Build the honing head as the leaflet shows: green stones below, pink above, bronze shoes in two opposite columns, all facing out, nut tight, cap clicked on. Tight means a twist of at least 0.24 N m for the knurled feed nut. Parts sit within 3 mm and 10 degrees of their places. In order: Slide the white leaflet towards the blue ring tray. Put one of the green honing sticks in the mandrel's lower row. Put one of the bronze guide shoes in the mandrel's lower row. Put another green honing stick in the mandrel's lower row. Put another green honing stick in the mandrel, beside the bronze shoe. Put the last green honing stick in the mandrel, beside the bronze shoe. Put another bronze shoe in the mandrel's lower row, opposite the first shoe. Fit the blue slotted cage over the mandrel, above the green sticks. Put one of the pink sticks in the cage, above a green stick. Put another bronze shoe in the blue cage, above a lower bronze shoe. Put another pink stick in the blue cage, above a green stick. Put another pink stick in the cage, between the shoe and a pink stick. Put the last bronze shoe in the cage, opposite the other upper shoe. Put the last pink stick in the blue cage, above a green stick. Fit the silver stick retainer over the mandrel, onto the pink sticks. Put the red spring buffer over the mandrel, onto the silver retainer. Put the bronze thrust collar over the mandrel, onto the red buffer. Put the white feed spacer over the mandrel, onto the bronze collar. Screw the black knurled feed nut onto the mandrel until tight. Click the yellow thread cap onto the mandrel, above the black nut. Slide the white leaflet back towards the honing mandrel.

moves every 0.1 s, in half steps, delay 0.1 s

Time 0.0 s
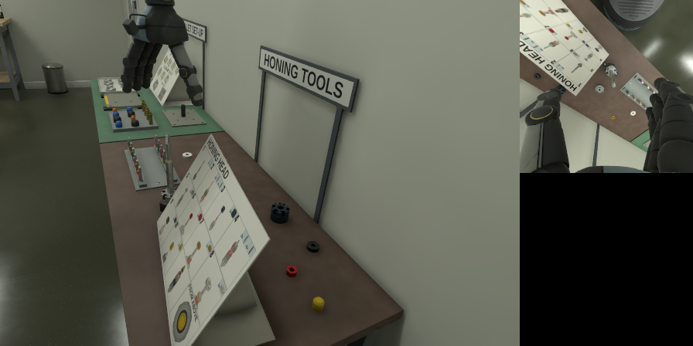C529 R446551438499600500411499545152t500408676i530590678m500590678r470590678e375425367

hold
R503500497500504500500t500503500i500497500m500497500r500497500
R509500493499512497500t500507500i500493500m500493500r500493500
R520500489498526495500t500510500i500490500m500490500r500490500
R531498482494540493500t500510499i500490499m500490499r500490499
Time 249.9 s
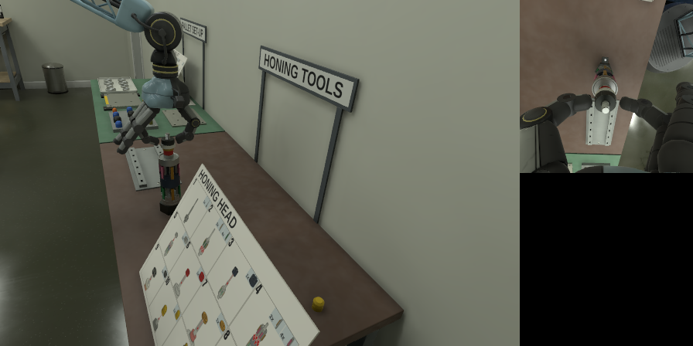C529 R443590447497600498413497451043t500465658i530618663m500532660r470618663e340479425

hold
hold
Rr500505496
Rr500506495
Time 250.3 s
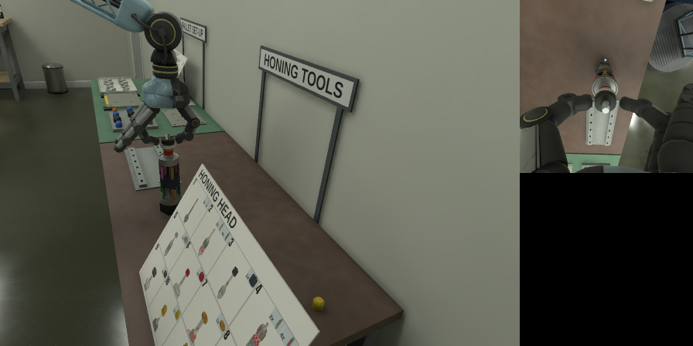C529 R443590447497600498413497451042t500466658i530624657m500531660r470615665e340479425

hold
Rr500505496
Rr500505496
Rr500505496
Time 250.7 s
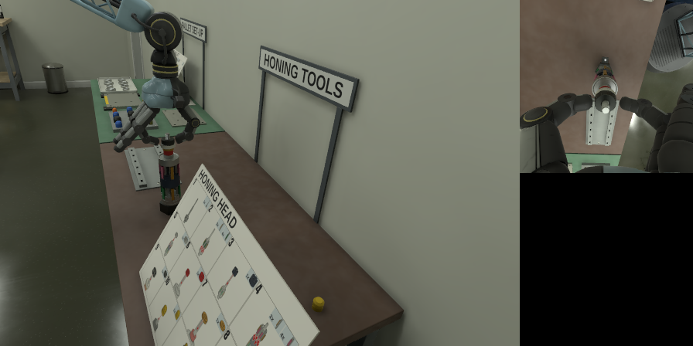C529 R443590447497600498413497451042t500466658i530624657m500531660r470619662e340479425

Rr500505496
hold
Rt500502500
R503494499500498500500t500504500m500496500
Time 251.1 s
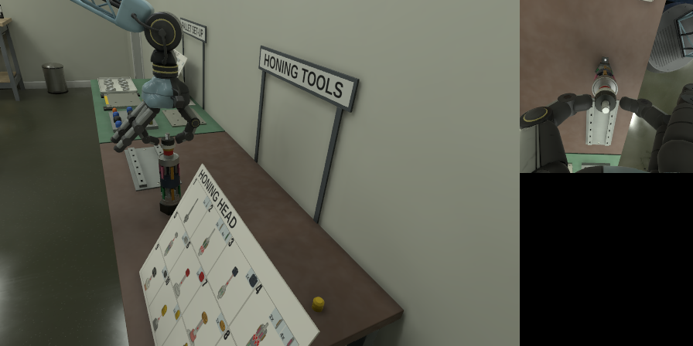C529 R443590447497600498413497451042t500466658i530624657m500531660r470624658e340479425

R510484496500496500500t500503499m500496499r500499501
R526474489500492500500t500507498i500497503m500490497r500495504
R543468485499488502500t500499500i500500499m500499500r500500499
R553466481501486503500t500503499i500499501m500494498r500498501
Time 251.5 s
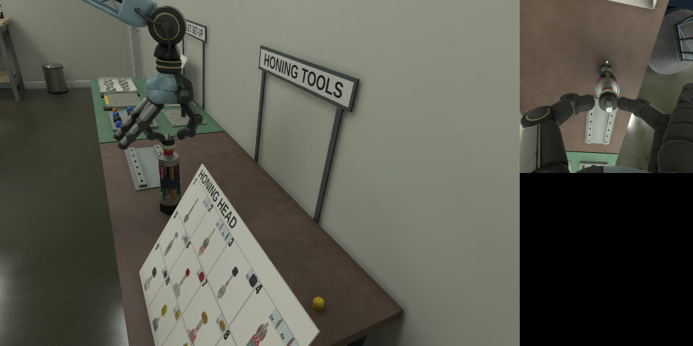C529 R447586445497600498416497447031t500471657i530623659m500525659r470622659e341478424

R558466478502484501500t500499501i500502498m500503502r500504497
R564464474502482501500
R567466473502482501500
R572466471502480501500i500503497
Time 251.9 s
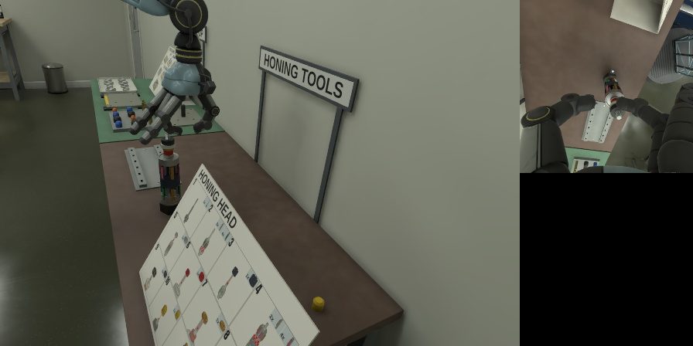C529 R460578441496600499423496436033t500470658i530622659m500527660r470625656e352478421

R575464470502480501500m500501500
R580466468501478503500
R588468465501476503500e577520492
R594470461502476501500e582524490
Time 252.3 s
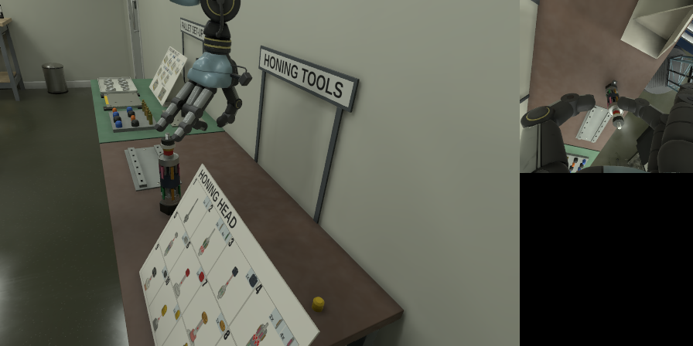C529 R477570434494600499435495424034t500470658i530622659m500528660r470625657e366480419

R597472458504474502500e589526482
R600478450503474503500
R603490445501474503500
R600508439502474501500
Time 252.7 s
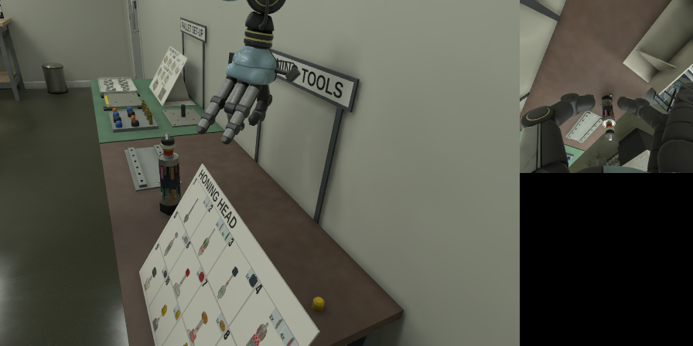C529 R498565424492600498451495413035t500470658i530622659m500528660r470625657e386486416

R597526432503476499500
R591546425501480498500
R578564426501482498500
R563576431501486498500
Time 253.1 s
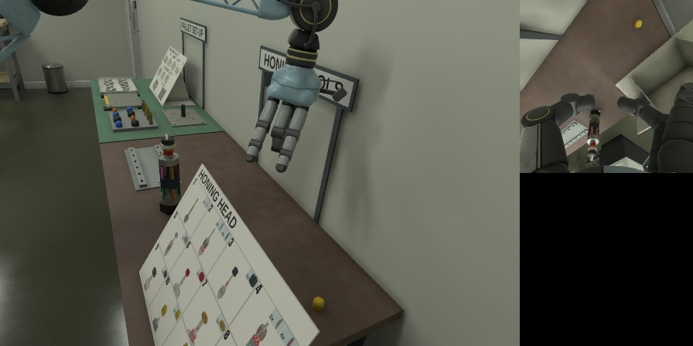C529 R519572409492600497468495405035t500470658i530622659m500528660r470625657e407496408

R551582432500490496500
R544586436500492496500e539536490
R536586439500494496500
R532584442500494496500
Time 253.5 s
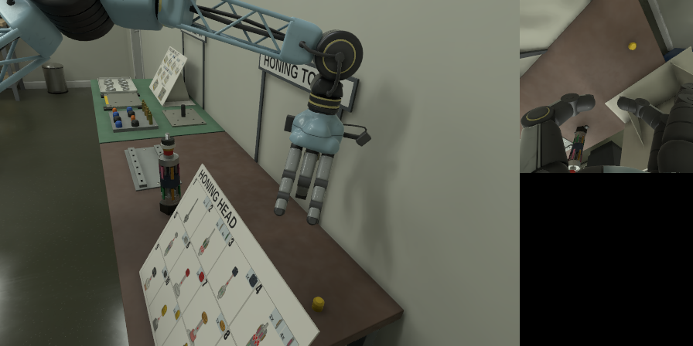C529 R530590394493600497476495403035t500470658i530622659m500528660r470625657e419505404

R526582446500496496500
R523578449500496496500
R521576453498496495500
R521572454
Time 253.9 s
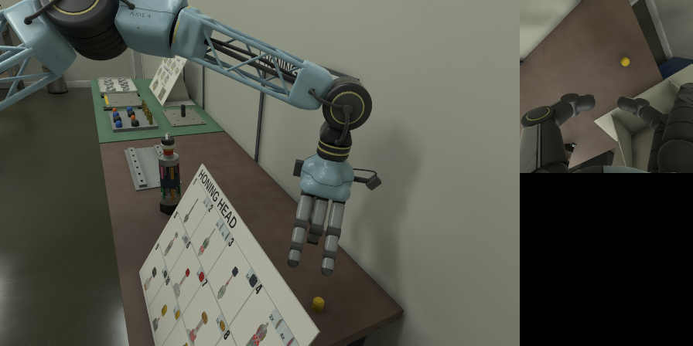C529 R536607382496600496479496402035t500470658i530622659m500528660r470625657e427512400

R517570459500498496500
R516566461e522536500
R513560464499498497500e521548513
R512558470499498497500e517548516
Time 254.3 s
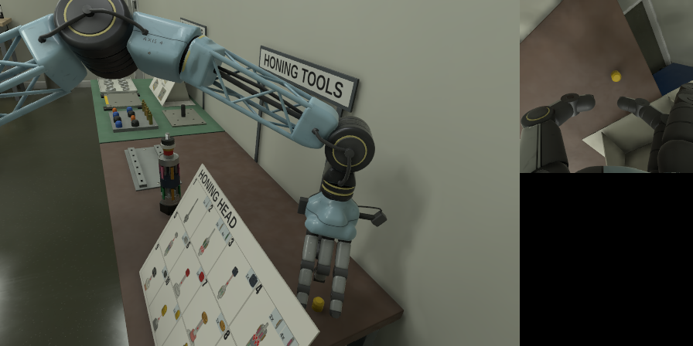C529 R540620374497600496481496402035t500470658i530622659m500528660r470625657e433519398

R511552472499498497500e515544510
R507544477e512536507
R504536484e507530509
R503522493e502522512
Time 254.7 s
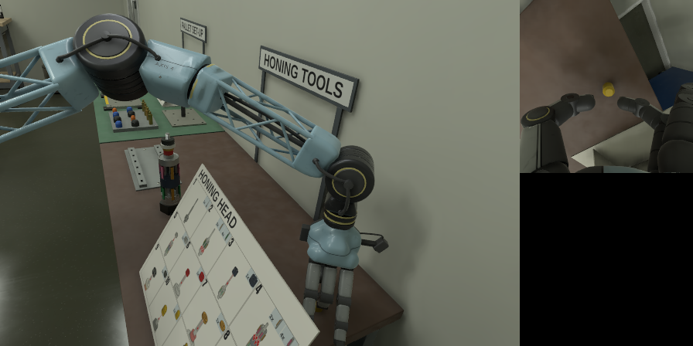C529 R543633368498600495482495402035t500470658i530622659m500528660r470625657e437529400

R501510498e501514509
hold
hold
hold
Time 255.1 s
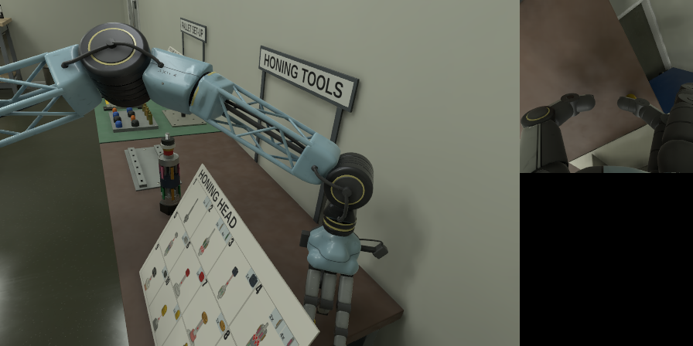C529 R543635367499600495482495402035t500470658i530622659m500528660r470625657e437532401

hold
R500486500
R497472501501498498500t500498500m500501500
R490454509500492500500t500495500m500505500
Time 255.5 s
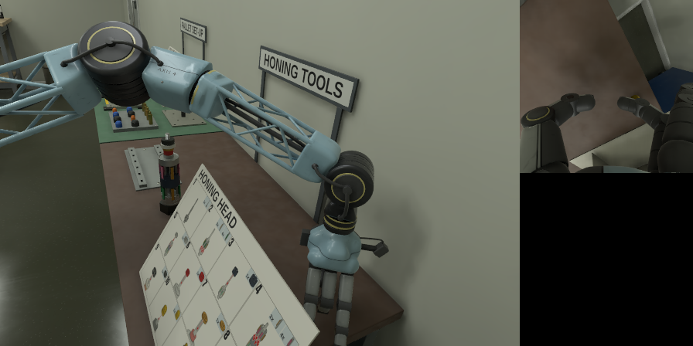C529 R543633367499600495482495402035t500470658i530622659m500528660r470625657e437532401

R482440518500484500500t500493500m500507500
R469438535499472502500
R454440548498460504500m500503500
R445444562498452504500
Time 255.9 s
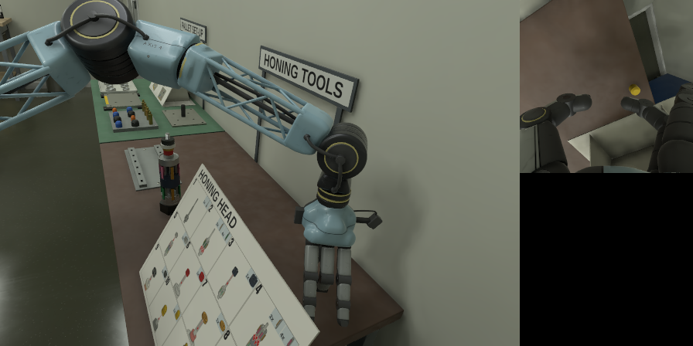C529 R538621373500600495499495400047t500464658i530622659m500534660r470625657e431522403

R438446568498446504500e433436533
R431446573498440504500e427434531
R425448577498434504500e423430525
R420448580498432504500e419428519
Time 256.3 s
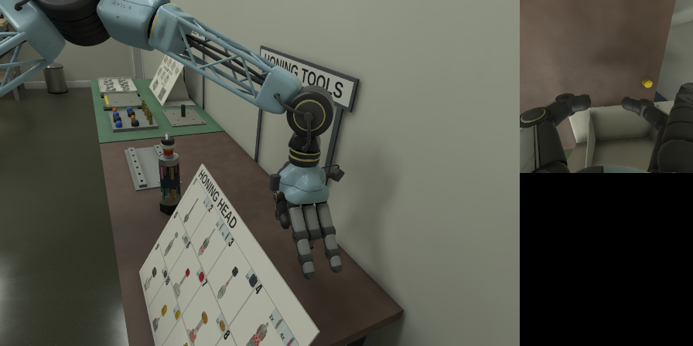C529 R526611385501600495535495406048t500463658i530622659m500535660r470625657e417508410

R417450581498430504500e417430512
R416452580498426504500
R411454580498422504500
R408456577498422504500
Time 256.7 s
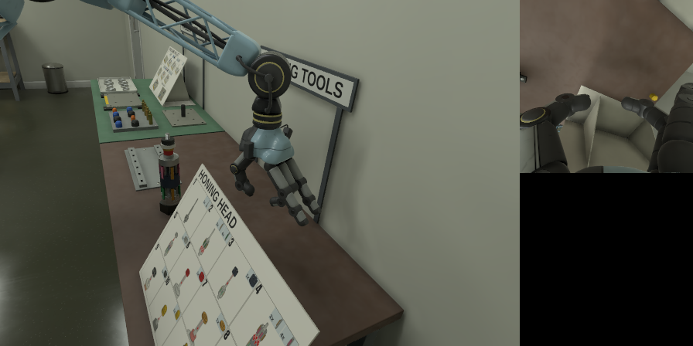C529 R508600403503600495578495438048t500463658i530622659m500535660r470625657e398491412

R406460576499420502500
R406462572499420502500
R406464567499420502500
R406466565499420502500e434450460
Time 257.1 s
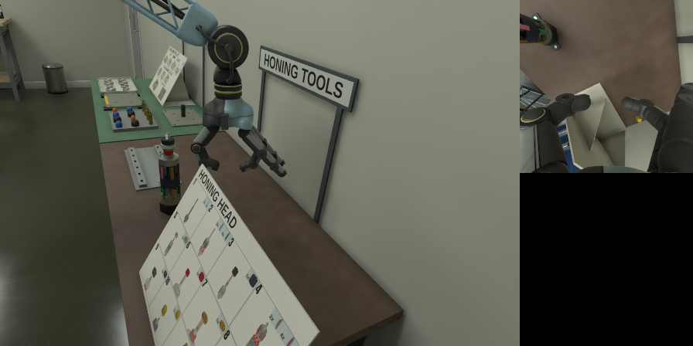C529 R485590421506600497600495503048t500463658i530623659m500535660r470625657e379476406

R406468561501420503500e439456458
R406472561500422504500e451460452
R408476555500422504500e458466450
R412480552500424504500
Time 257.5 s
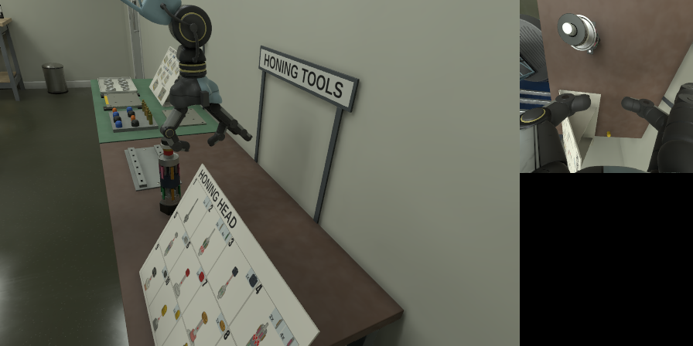C529 R466584433506600500584495554048t500463658i530623659m500535660r470625657e365465396

R413486549500428504500
R427496541500438504500
R443510533500450504500
R463528522501468503500
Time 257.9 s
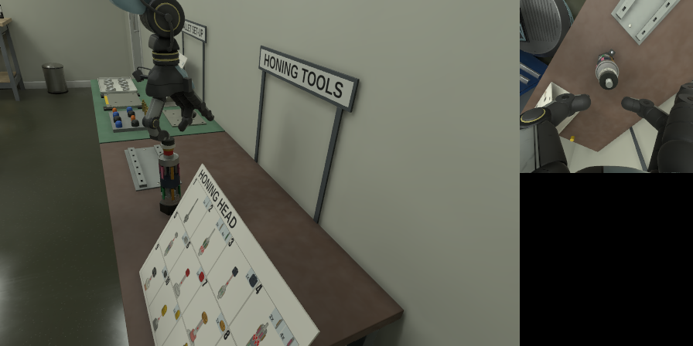C529 R447582444503600503540496592048t500463658i530623659m500535660r470625657e358460387

R479536513501484503500
R491534505501494503500
R497528501
R501516498500500500500
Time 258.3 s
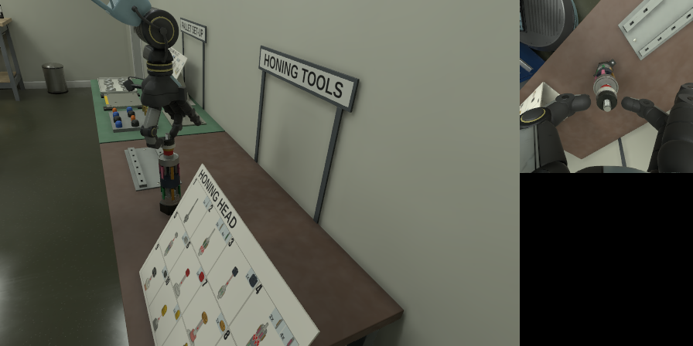C529 R442589447502600504528496596048t500463658i530623659m500535660r470625657e359461388

hold
hold
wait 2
R501498503t500501500i500502498m500498500
R503496503t500505500m500495500
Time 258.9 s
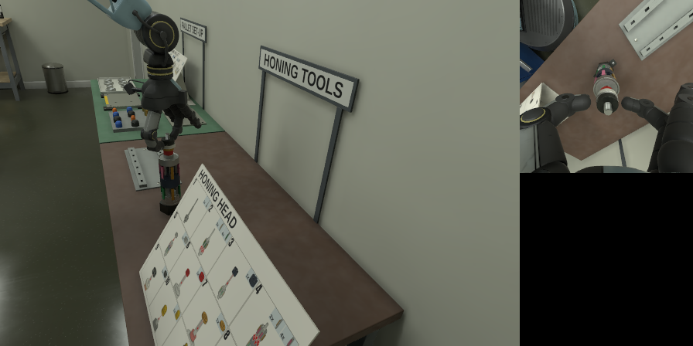C529 R443590447502600504528496596048t500463658i530623659m500535660r470625657e359461389

hold
Rm500495500
Rt500504500m500495500
Rt500505500m500495500
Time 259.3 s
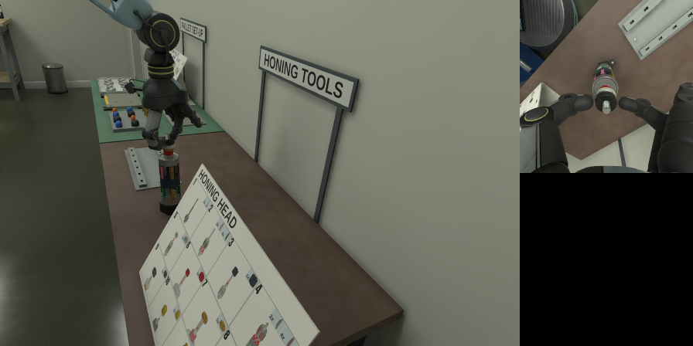C529 R443590447502600504529496596038t500467658i530622660m500529660r470625657e360461389

Rt500505500m500495500
R500500500502506501500m500495500
R500500500502526501500t500503500m500500499
R500500500500548500500t500501498i500502498m500495497r500498501
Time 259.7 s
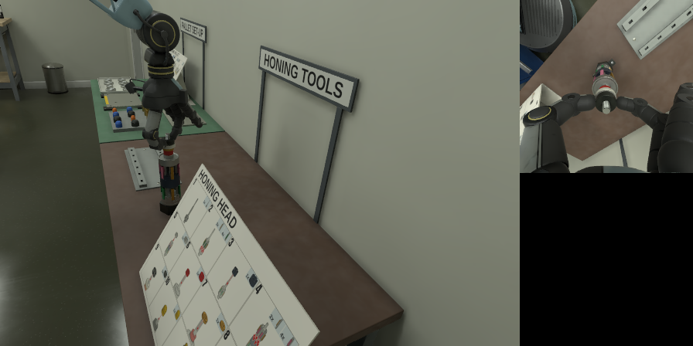C529 R443590447501600504533495594031t500471658i530622660m500525661r470625657e360461389

R497500501500566500500t500504497i500498501m500489494r500495504
R499500502500578500500t500507496i500495504m500484493r500491507e480504522
R501500498500584500500i500493506r500492506
R498500499500586500500t500509496i500494504m500484493r500494504
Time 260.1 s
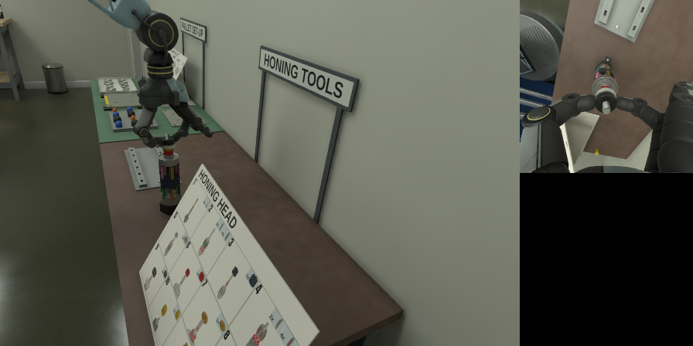C529 R443590447503600503576496565029t500472657i530615665m500524659r470614666e357462393

R498500499500586500500i500496503r500498502
R498498499501584498500i500496503
R500500500501586498500i500495503r500502499e475512531
R498500499500588500500i500498501
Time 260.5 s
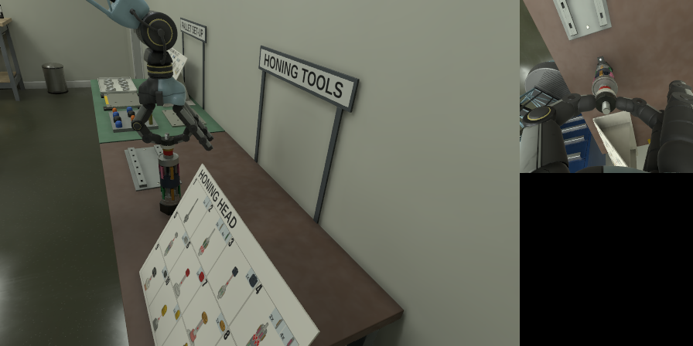C529 R443590447504600500600496506028t500472657i530610669m500524659r470608670e353463398

R498500499500590500500
R499500497501592498500i500497502
R498500499501592498500
R497500501500594500500e474524548
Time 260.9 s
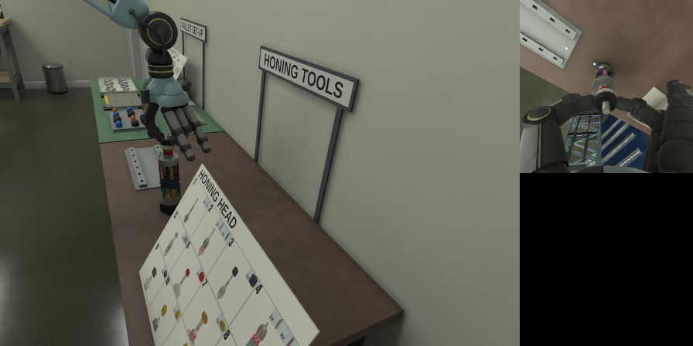C529 R443590447503600498581496441028t500472657i530606671m500524660r470607671e348467406

R500500500500596500500
R500500500500596500500i500500499m500484493r500501499
R498500499501596498500
R496500498501598498500t500509496i500499500
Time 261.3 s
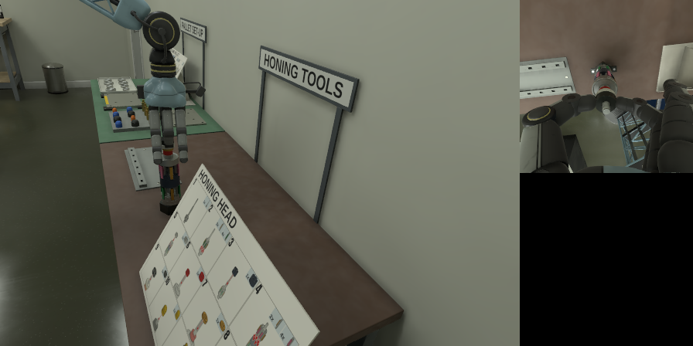C529 R443590447501600496522496402029t500472658i530603673m500524660r470606672e343472416

R496502500500600500500i500495502e476540553
R494502500500592500500t500505498i500497502m500490496r500503498e483532543
R496502500500576500500t500501500i500501500m500500501r500502499
R498500499500552500500t500499500m500502501
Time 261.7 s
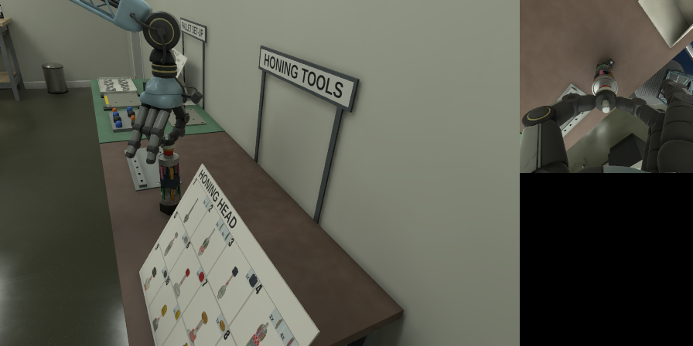C529 R443590447499600497453497412028t500472658i530600674m500523660r470603673e338479425

R503500499500524500500i500502499m500502500r500502499
R503500497500506500500t500499500m500502500
Rt500498500m500502500
Rt500495500i500502499m500505500r500501499
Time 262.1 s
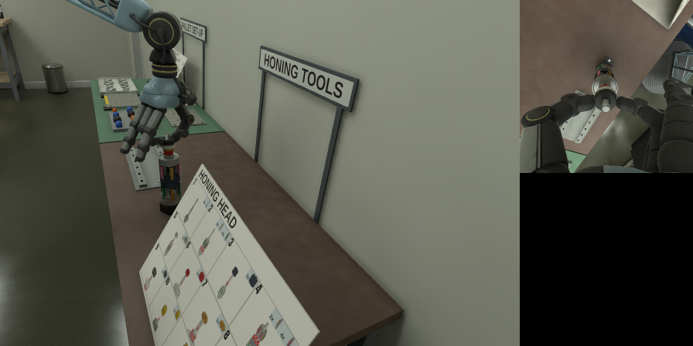C529 R443590447498600498439497421032t500470658i530603673m500525661r470605672e337482428

Rt500494500i500511493m500506500r500510493
Rt500496500i500514491m500505499
Rt500499500i500516488r500511492
Ri500510492r500509492
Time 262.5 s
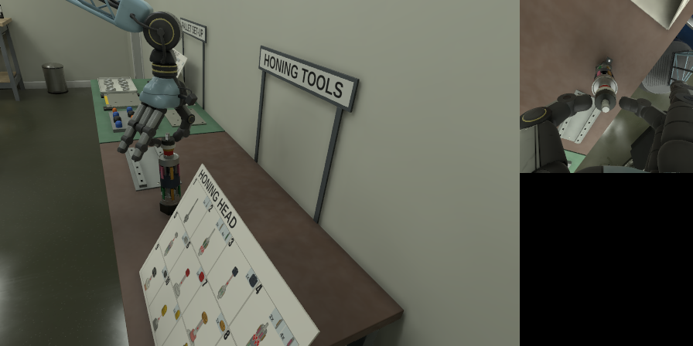C529 R443590447498600497439497421042t500465658i530614666m500531660r470613667e337482428

R500500500500490500500i500508493r500509493
R500500500500468500500r500508493
R500500500500444500500
R500500500500420500500
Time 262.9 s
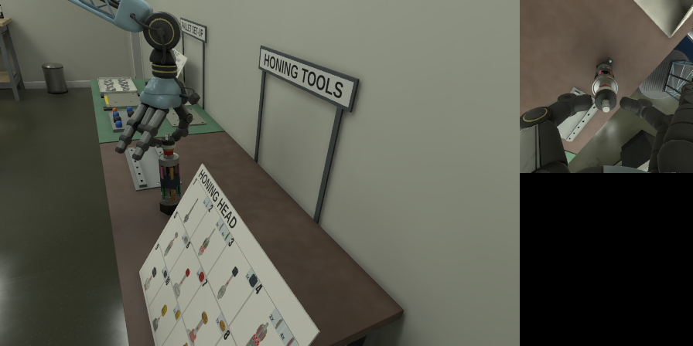C529 R443590447498600497453497412043t500466658i530623658m500532660r470623659e338480427

R500500500500406500500i500501499
R500498500498404499500
R500498500498406499500
R500500500500406500500
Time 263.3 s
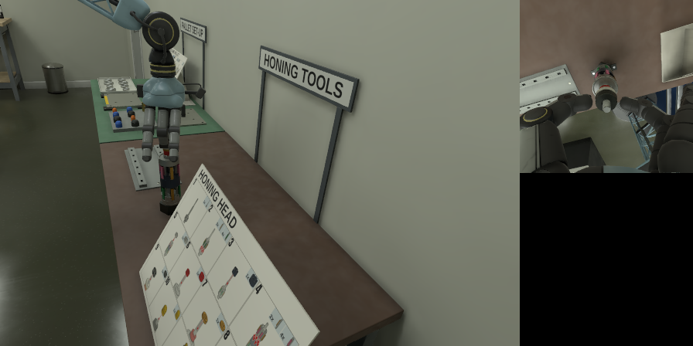C529 R443590447501600496521496402043t500466658i530624657m500532660r470624657e342473417

R500500500500406500500t500503500m500499500
R500498500500422500500t500506500m500495500
R500498500500442500500
R500500500500468500500t500505500m500495500
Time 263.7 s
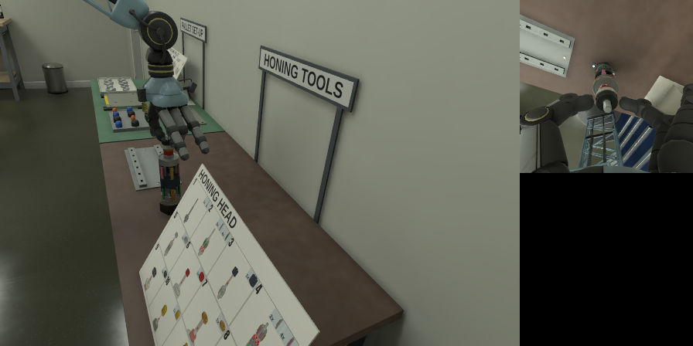C529 R443590447503600498575496434037t500469658i530625657m500530660r470624657e347467407

R500500500500490500500m500495500
Rt500502500m500495500
Rt500502500m500501500
Rt500499500m500497499
Rt500504497i500495504m500489495r500496504
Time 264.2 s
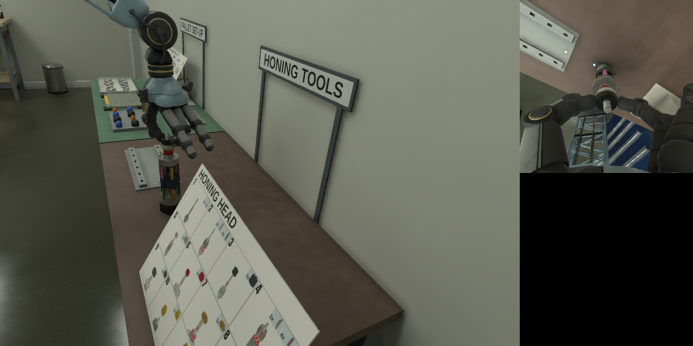C529 R443590447503600498581496442031t500472658i530625657m500526661r470624657e348466405

R500500500500512500500t500509495i500493506m500481491r500493506
R500500500500526500500t500511495i500493506m500479490r500493506
R499500502500540500500i500492506m500481491r500492506e486512523
R500498500500552500500t500512495i500492506m500480491r500492506
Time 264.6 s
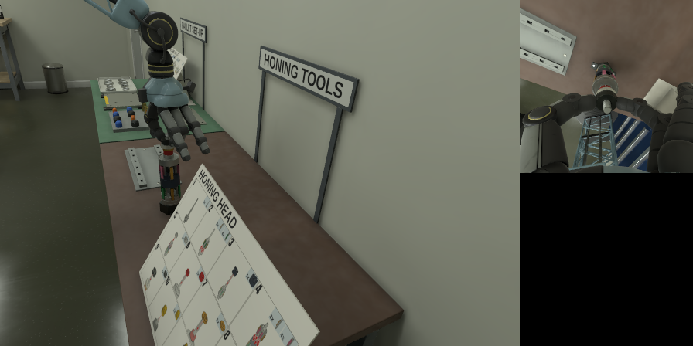C529 R443590447503600498573496431028t500473658i530618662m500524659r470618663e348467406

R500500500500560500500t500512494i500492506r500492506
R498500499501562498500i500492505r500492505
R498500499499562497500i500492505r500492505
R498500499498560499500i500492505r500493504
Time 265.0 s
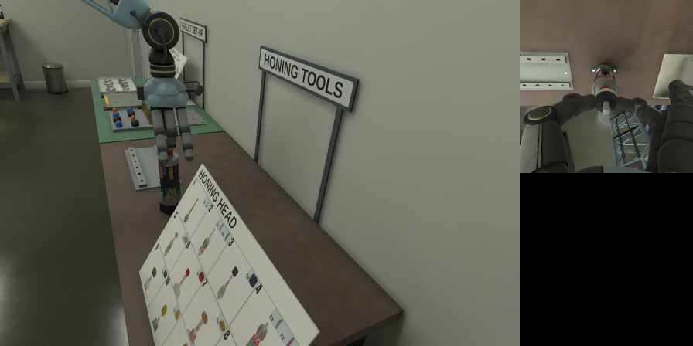C529 R443590447501600497536497407028t500473658i530608669m500524659r470608670e345470412

R498500499500560500500i500492505r500492504
R497500501500560500500
R497500501498560499500t500512494i500496502r500494503e481526536
R500500500498562499500r500494503
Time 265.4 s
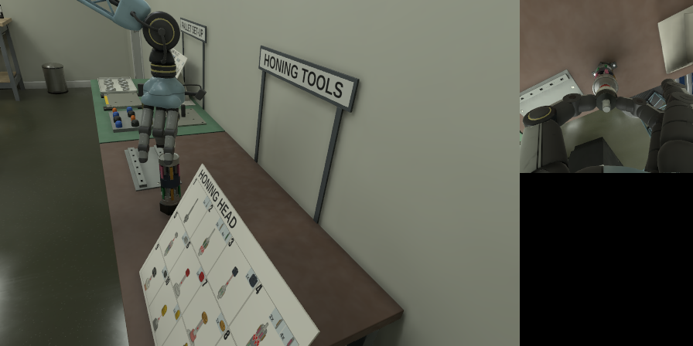C529 R443590447499600497492497400028t500473658i530600675m500524660r470600674e342474418

R503500499500562500500
R505500498500560500500i500498500
R501500498498550499500
R498500499498536499500i500497501
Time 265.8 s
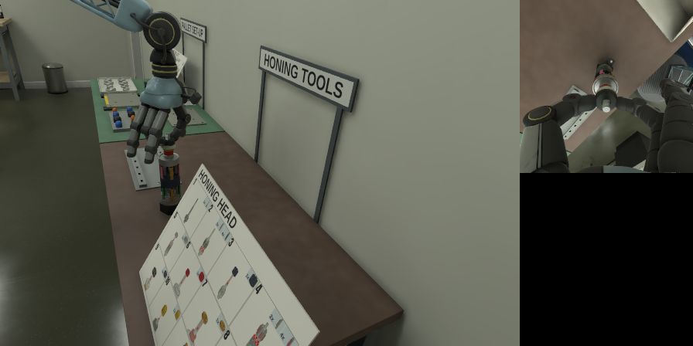C529 R443590447498600498450497414027t500473658i530597675m500524660r470595676e339479425

R501500498500520500500
hold
hold
hold
hold
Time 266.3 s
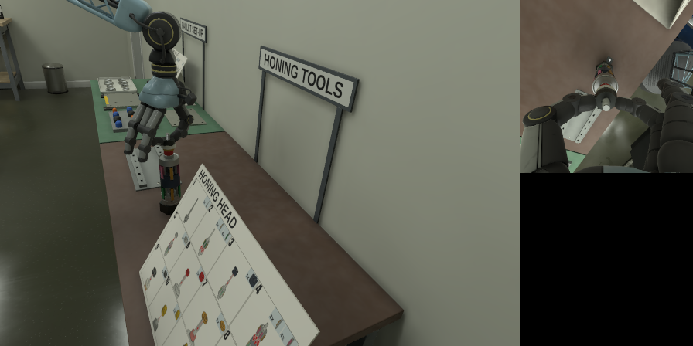C529 R442590448498600498439497421028t500472658i530595676m500523660r470595676e338481427

Rt500511495m500485493
Rt500504498m500493497
Rt500499500m500499500
Rm500501500
Rt500499500
Rt500499500m500501500
Rt500498500m500502500
Rt500494501i500507497m500506500r500507497
Rt500493501i500516491m500508500r500517491
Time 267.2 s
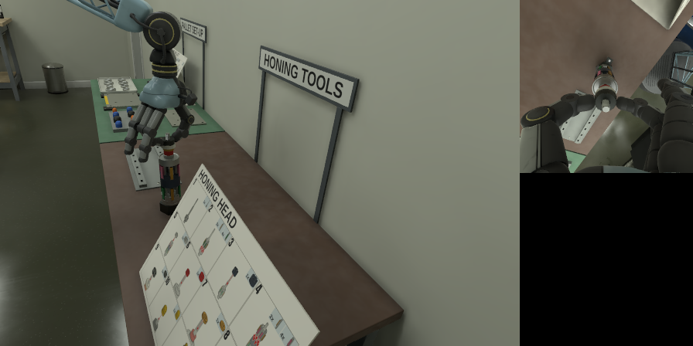C529 R443590447498600497439497421033t500470658i530595676m500526660r470595676e338481427

Rt500495500i500517490m500505500r500519489
Rt500499499i500516490r500515490
Ri500514490r500512491
Ri500511491r500511491
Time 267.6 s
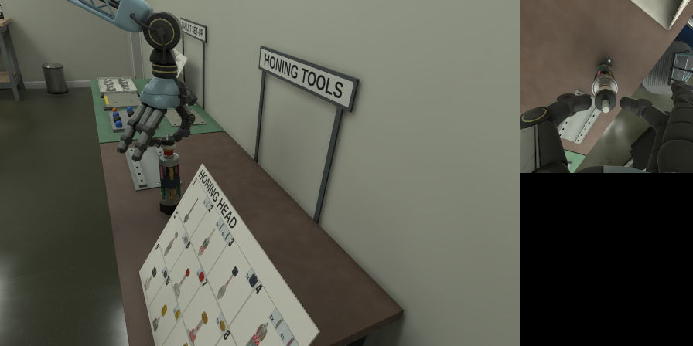C529 R443590447498600497439497421044t500465658i530612667m500532660r470613666e338481427

Rt500501500i500508494
hold
Rr500502498
hold
Rr500501499
